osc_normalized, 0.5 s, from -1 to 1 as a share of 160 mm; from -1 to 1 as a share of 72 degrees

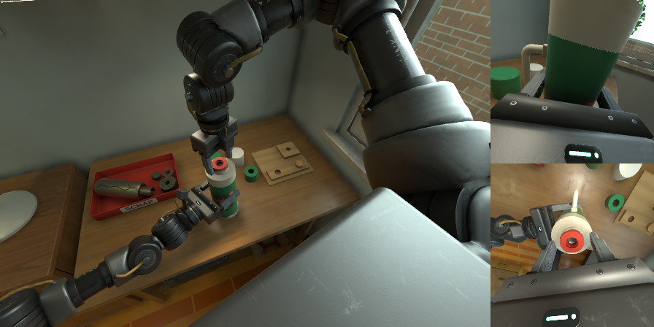R 448 -170 255, 0 0 -100, 35 -94 0, 64. L 451 -183 130, 24 -97 1, -97 -24 0, 82. Base. Camera 116 -42 658, 55 -35 -76, -54 -84 0

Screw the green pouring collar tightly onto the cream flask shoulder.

[-0.032, -0.134, 0.124, 0.000, 0.000, 0.191, -0.35, 0.000, 0.000, 0.000, 0.000, 0.000, 0.000, -0.31, 0.000, 0.000, 0.000]
